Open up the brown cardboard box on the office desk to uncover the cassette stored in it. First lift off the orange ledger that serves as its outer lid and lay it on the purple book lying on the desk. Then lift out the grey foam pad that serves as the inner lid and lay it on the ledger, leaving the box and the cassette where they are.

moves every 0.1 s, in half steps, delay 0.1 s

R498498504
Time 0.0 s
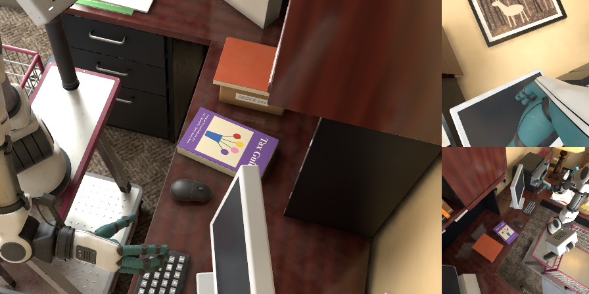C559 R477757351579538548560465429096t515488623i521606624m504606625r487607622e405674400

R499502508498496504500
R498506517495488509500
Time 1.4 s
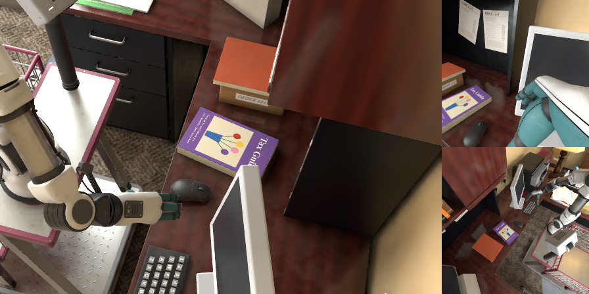C559 R476780381504590543600495501096t515488623i521606624m504606625r487607622e401673411

R500532560465464521500
R500532560467464520500
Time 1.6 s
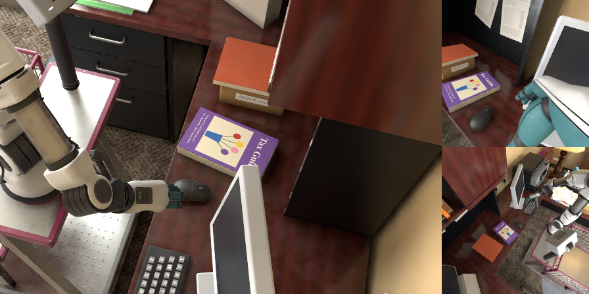C559 R476785388488596527598507517096t515488623i521606624m504606625r487607622e399673414

R502528561466462518500
R501526564466462518500
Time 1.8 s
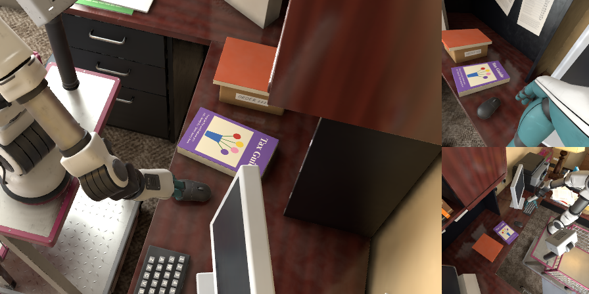C559 R475788392481597516595515526096t515488623i521606624m504606625r487607622e399673414

R500524562466462515500
R500522565465460514500
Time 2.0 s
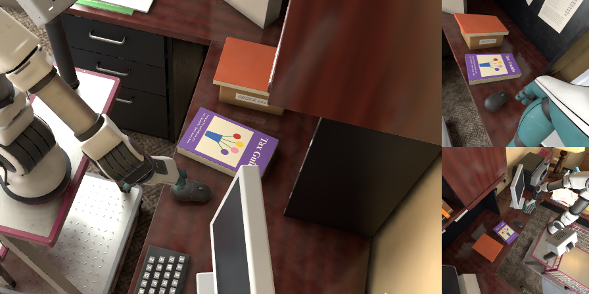C559 R475791398473596501590525537096t515488623i521606624m504606625r487607622e399673416

R501518567466460513500
R502516568466460513500
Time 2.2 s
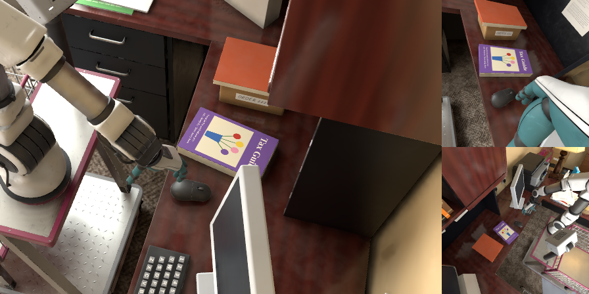C559 R475793404469594484582535546096t515488623i521606624m504606625r487607622e400673417

R501512570466460510500
R501508570467460507500
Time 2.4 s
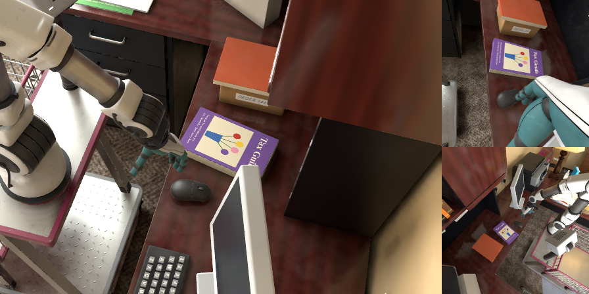C559 R476795410469589468573544552096t515488623i521606624m504606625r487607622e401673417

R502506571465458505500
R502506571465456505500
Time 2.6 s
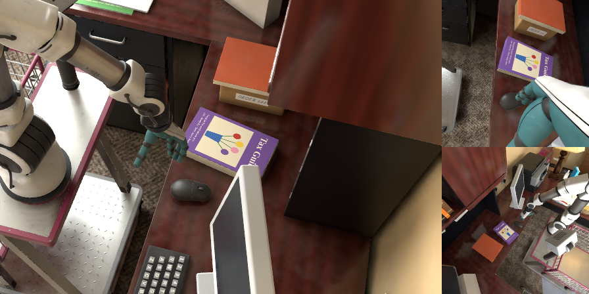C559 R476795417473583452563553557096t515488623i521606624m504606625r487607622e403673418

R502504571467458504500
R503500573466458503500
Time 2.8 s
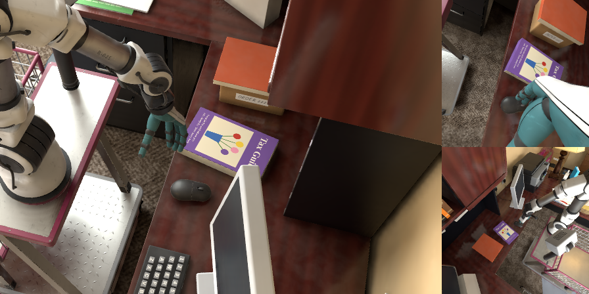C559 R477796424480576438553561559096t515488623i521606624m504606625r487607622e407673418

R503498576466458500500
R505498577466458500500
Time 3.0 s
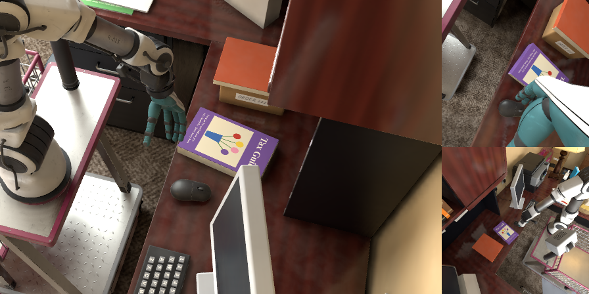C559 R478795431490567426543569558096t515488623i521606624m504606625r487607622e413674418

R506498579465458498500
R508498582465458495500
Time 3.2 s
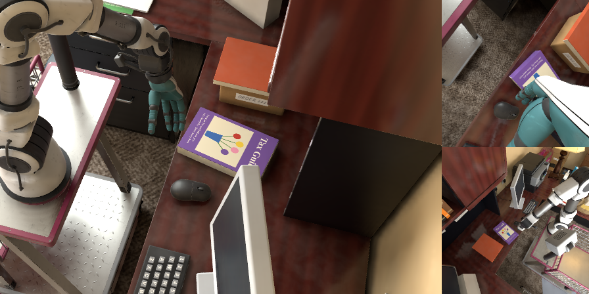C559 R479795438502557418535576555096t515488623i521606624m504606625r487607622e419675419

R508500582466458494500
R508502582465458495500
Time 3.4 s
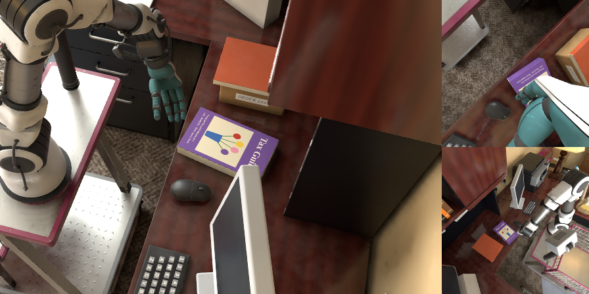C559 R480794447517546413528582549096t515488623i521606624m504606625r487607622e428677423

R511504588465458495500
R512506589465458495500e579548567
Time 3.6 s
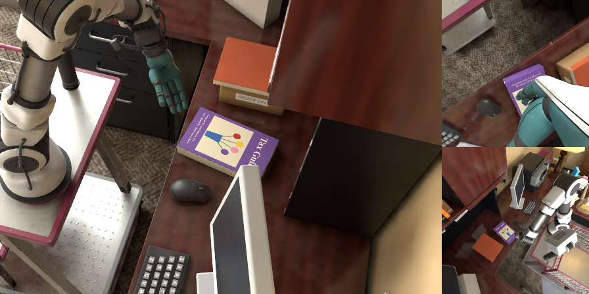C559 R482794455531534411522588542096t515488623i521606624m504606625r487607622e436680428

R515510592466458494500
R516516597466458494500
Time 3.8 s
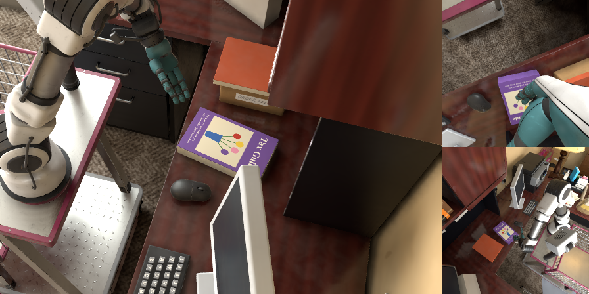C559 R484794465545523414518592534096t515488623i521606624m504606625r487607622e445685436

R517522601466456494500
R520530605466456497500
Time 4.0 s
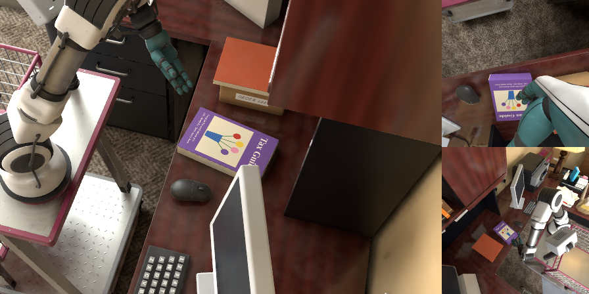C559 R487796475558512420516596525096t515488623i521606624m504606625r487607622e451691445

R523538609470456499500
R523546609473456502500
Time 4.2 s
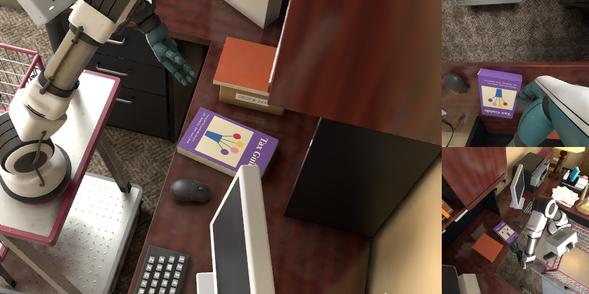C559 R490799487571502429513598516096t515488623i521606624m504606625r487607622e456699455

R524550603478458505500e527568566
R521554594484462508500e525564552
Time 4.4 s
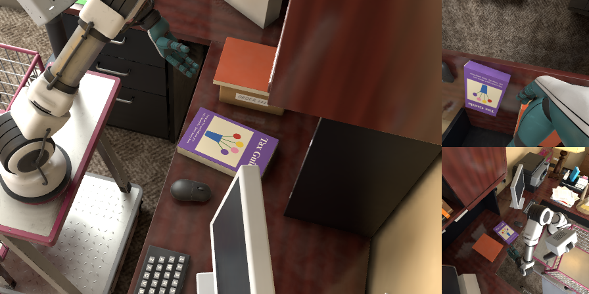C559 R493805502583496444509599507096t515488623i521606624m504606625r487607622e460710468

R521554584486466509500e522556542
R518548568492472509500
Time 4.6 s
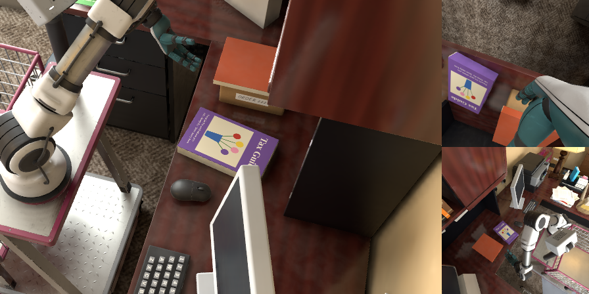C559 R495810509588496452506600504096t515488623i521606624m504606625r487607622e461714471

R515540555495478509500
R511530541496482508500
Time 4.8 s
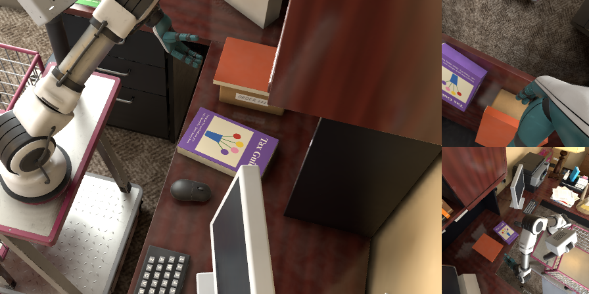C559 R497815516592498461503600501096t515488623i521606624m504606625r487607622e463719475

R505516525
R501506510498496501500
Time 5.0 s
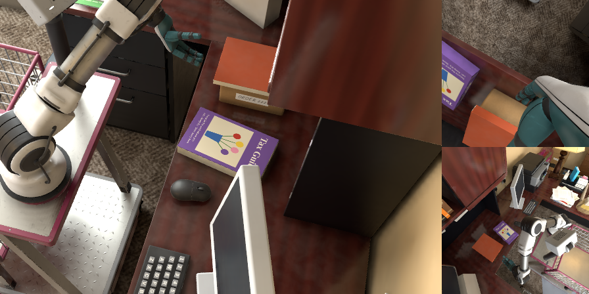C559 R498818520594500466500600500096t515488623i521606624m504606625r487607622e463721477

hold
hold
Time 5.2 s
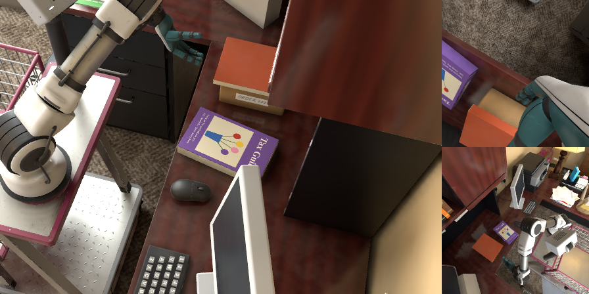C559 R498818521594500466500600500096t515488623i521606624m504606625r487607622e463722478

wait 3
R498500504
hold
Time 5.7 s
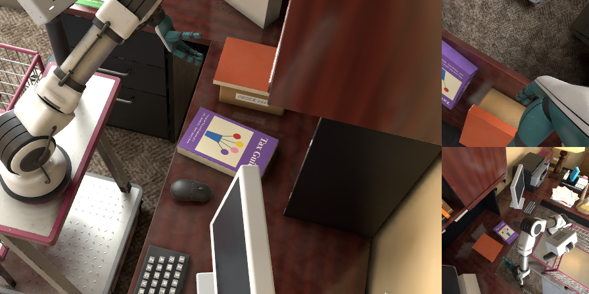C559 R498818521594500467500600500096t515488623i521606624m504606625r487607622e463722478

hold
R501500502t500501500i500499500m500499500r500499500
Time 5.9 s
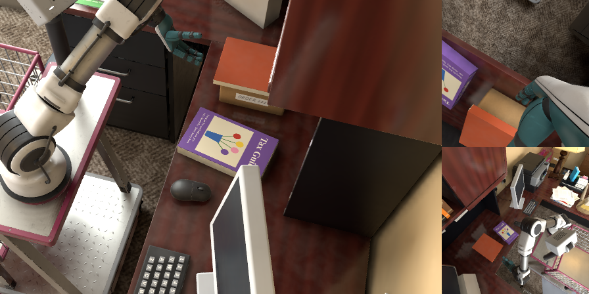C559 R498818521594500466500600500096t515488623i521606624m504606625r487607622e463722478

R512504498t500512501i500488501m500488500r500488500
R523510494t500511501i500487501
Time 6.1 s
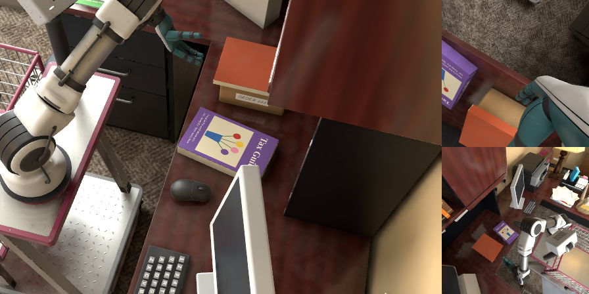C559 R499818521594500467500600500096t515489623i521604625m504606625r488606622e463722478

R530514493t500514501i500487501m500488500r500489500
R532514491t500513500i500488500m500488500r500488500
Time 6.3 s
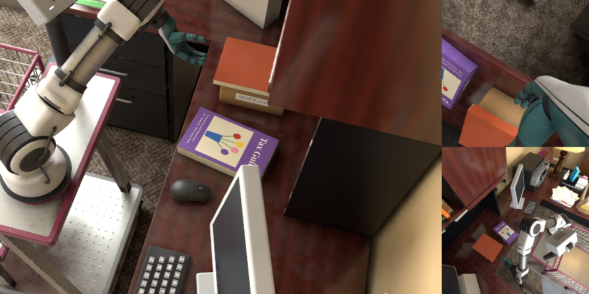C559 R502820520594500466500600500081t515499624i521593625m504596625r488596622e465723477

R534512490t500513500i500489500m500488500r500488500
R532512491t500512500i500490500m500488500r500488500
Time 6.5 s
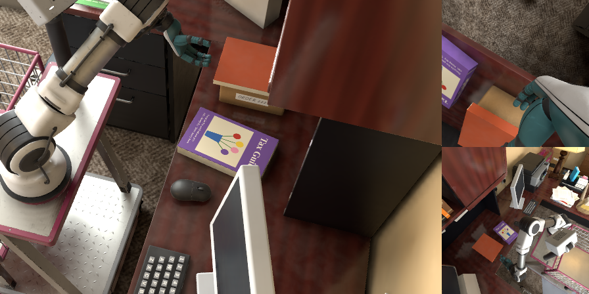C559 R505821519594500466500600500066t515507624i521586626m504588625r488589622e466724476

R529510494t500511500i500489500m500488500r500488500e520510486
R525506495t500510500i500488500m500488500r500488500
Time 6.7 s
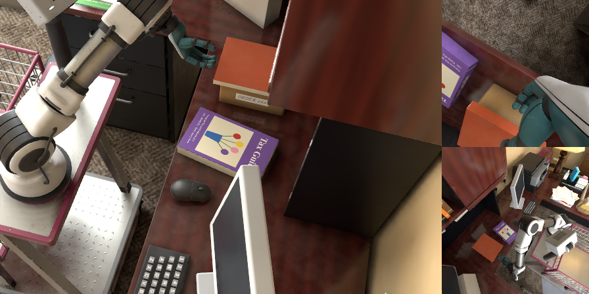C559 R509822518594500466500600500052t515514624i521580626m504581625r488581622e467724476

R520504496t500509500i500494500m500495500r500495500
R517502499500498500500t500502500i500495500m500495500r500495500
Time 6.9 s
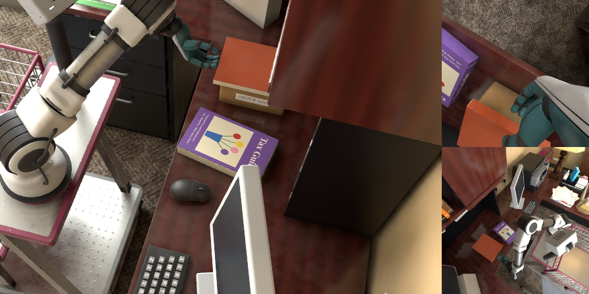C559 R512823517594500466500600500036t515521624i521571626m504573625r488573622e470726474

R516500497t500503500m500497500r500497500
R514500498t500503499i500495499r500492500
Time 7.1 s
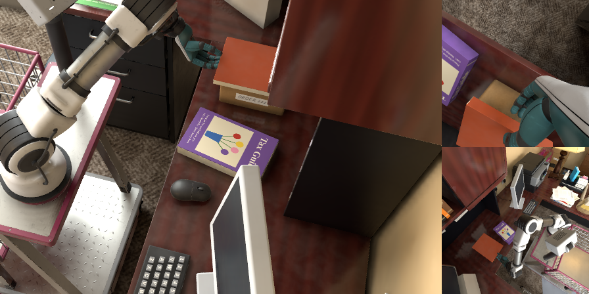C559 R513823517594500467500600500034t515522625i521570626m504572625r488572622e470726474

R514500498t501516496i500490497m500495498r500493500
R514500498t500504500i500495500m500495500
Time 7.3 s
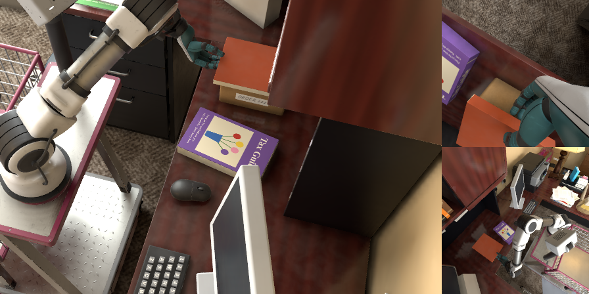C559 R515823516594500467500600500029t515525624i521567625m504570625r488568622e470726473

Rt500501501i500498501r500494500
R503498500t499493502i500504501m500497501r500494500
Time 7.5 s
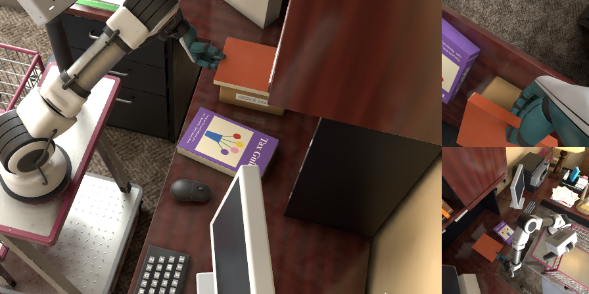C559 R517823516594500467500600500021t515529624i521564625m504566625r488564622e471726473

R501498502i500504500m500495500r500494500
Rm500495500r500500499
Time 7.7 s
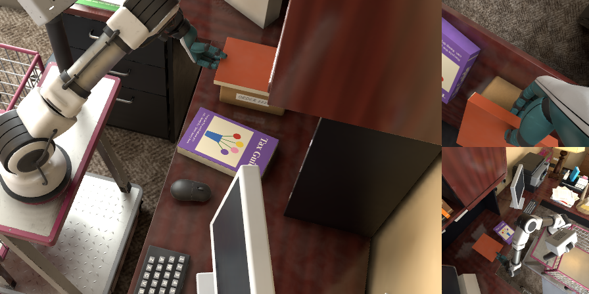C559 R517823516594500467500600500024t515526624i521566625m504565625r487562622e471726472

Rm500495500
Rt501506499i500498500m500499500r500498499
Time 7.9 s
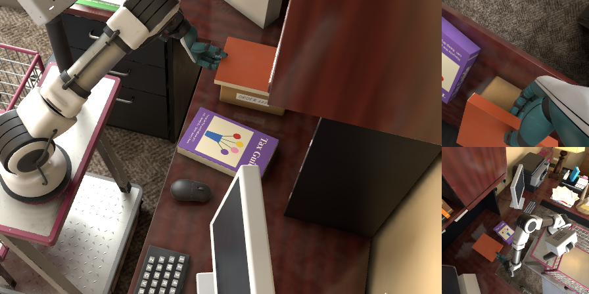C559 R517823516594500467500600500026t515524625i521568625m504562626r487563622e471726472

Rt502520495i500490498m500495498r500497499
Rt503532489i499483495m500492496r501496499
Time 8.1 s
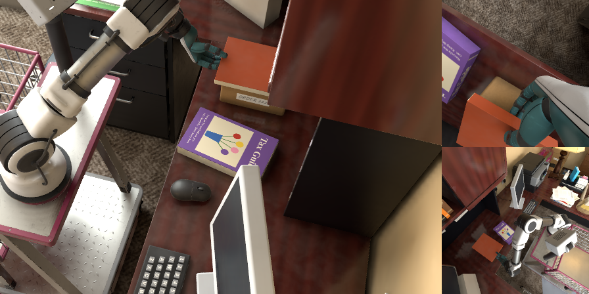C559 R517823516594500467500600500022t515527624i521567625m504562626r487562622e471726472

Rt504532486i499482494m500489495r501494498
Ri499485494m501488494
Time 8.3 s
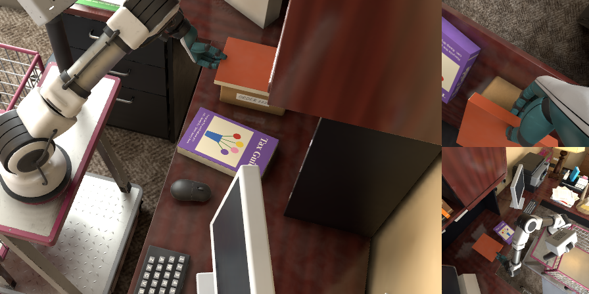C559 R517823516594500467500600500014t515533623i521562624m504562626r488562622e471726472

Rt504531486i500483494m501486494
hold
R498496501
R498482501500500497500
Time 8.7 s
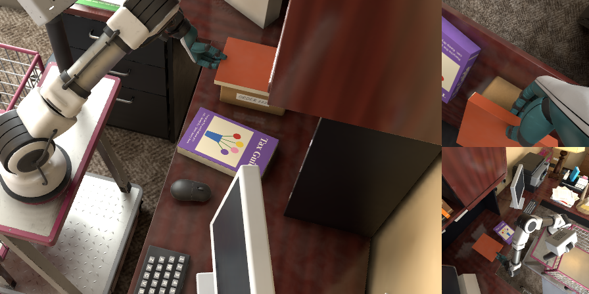C559 R517823516594500467500600499014t516533623i522562625m504562625r488562622e471726472

R500462503499500493500
R500440503495500488500
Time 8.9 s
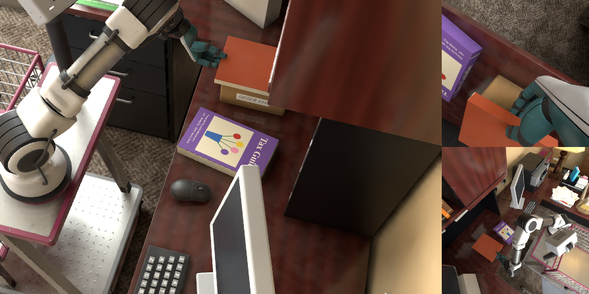C559 R517819516594498467502600499014t516532624i522561625m504562625r488562622e470723472

R496422498496502485500e478462487
R483420480496504485500e476454478
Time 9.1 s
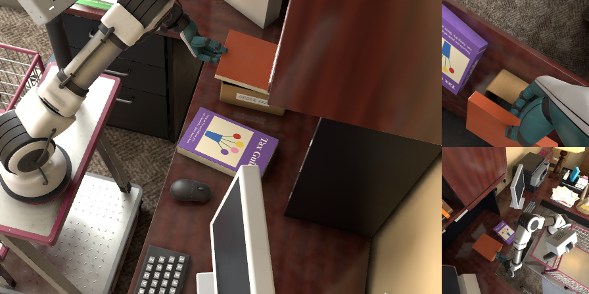C559 R517814516594495467505600497014t517531624i522561624m504561625r488560621e468722472

R471428456496504485500t502535484i499486495m501489496
R459458435497506490500
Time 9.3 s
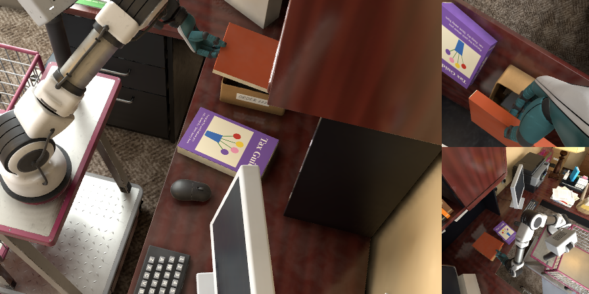C559 R515805512594490466509600496015t517531624i522560624m504560624r488558620e466716469

R450486422498508494500
R446498417499510496500
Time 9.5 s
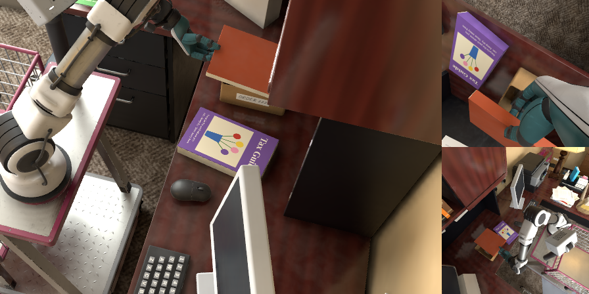C559 R510802505593488465511599496015t517531624i522560624m505560624r488558621e463711466

R445500416500510497500
R448506419499508498500e494478474
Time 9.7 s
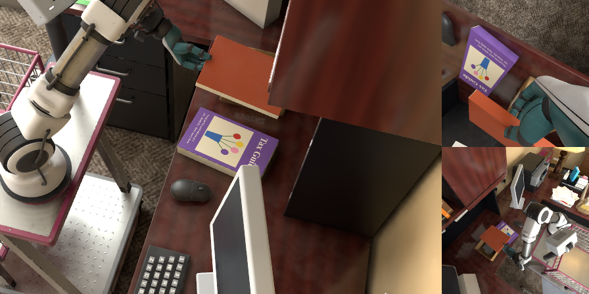C559 R504802495592488462511599495015t517531624i522560624m505560625r488558621e460707463

R448514416499508498500
R452530420500508500500
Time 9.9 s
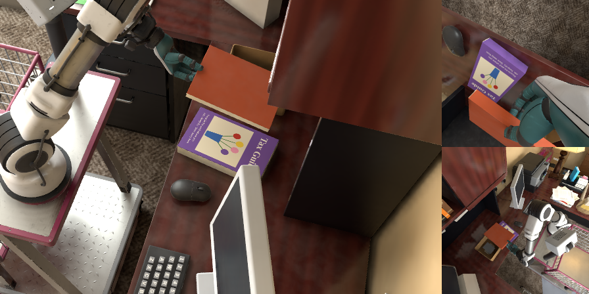C559 R499803486591489460510599495015t517531624i522560624m505560625r488559621e459703460

R454544429500506500500
R464554444500504500500
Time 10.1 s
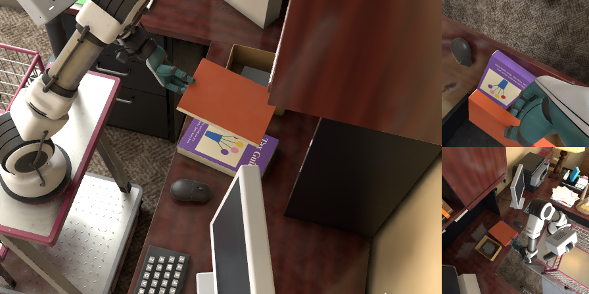C559 R494807477590490457509599496015t517531624i522560624m505560625r488559621e459702458

R473558458500504500500
R480548473500502500500
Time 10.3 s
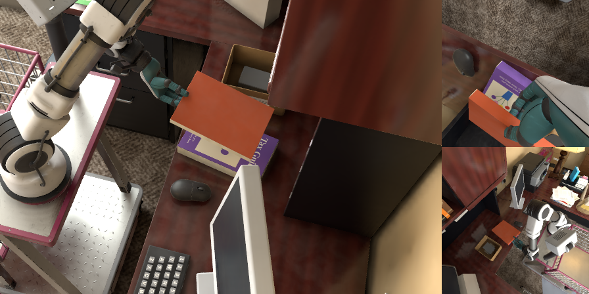C559 R490813471590491456508600496015t517531624i522560624m505560625r488559621e461705459

R486530483t501535483m500490496
R494514492499500498500
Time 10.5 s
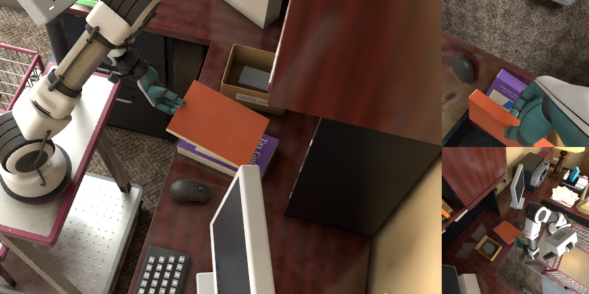C559 R488818469589492456507600496015t517531624i522560624m505560625r488559621e463708462

hold
R498498501
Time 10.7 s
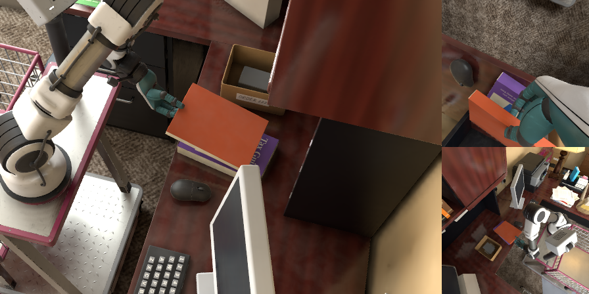C559 R488819468589492456507600496015t517531624i522560624m505560625r488559621e464710462

hold
hold
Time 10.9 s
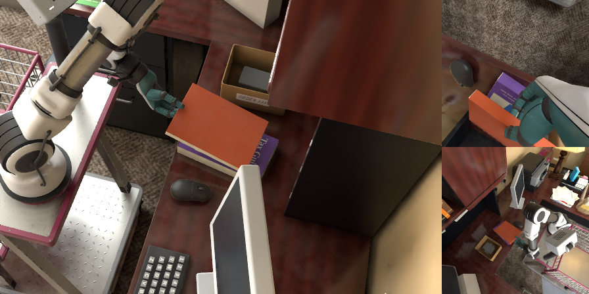C559 R488819468589492456507600496015t517531624i522560624m505560625r488559621e464710462

hold
R500514503
R500532503500498500500
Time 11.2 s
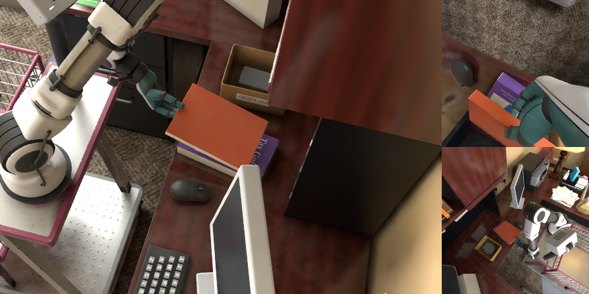C559 R488820468589492456507600496015t517531624i522560624m505560625r488559621e465711463

R500540503503496503500
R498538501504496507500e527526495
